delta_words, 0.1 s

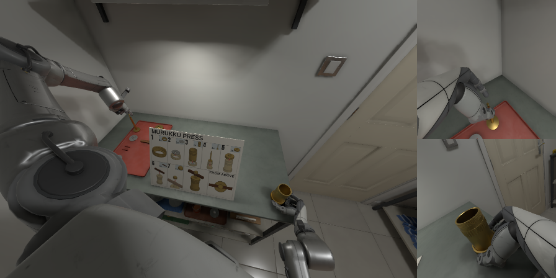R 333 668 245, -47 53 71, 84 1 55, 37, tips 13 15 134, 16 88 135, 7 48 68, -11 46 60. L -505 527 717, 18 91 38, 91 -1 -41, 17, tips 15 -27 135, 16 -73 136, 7 -47 80, -11 -44 72. Base. Head 32 47. Camera 684, 0 73 68, 100 0 0

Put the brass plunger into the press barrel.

R down 3 tipright 1 close 15t501526496i503472494m500500500r500500500 L left 1 down 12 near 2 tipaway 0 close 1t500500500i501500500m500500500r500500500 B500500500
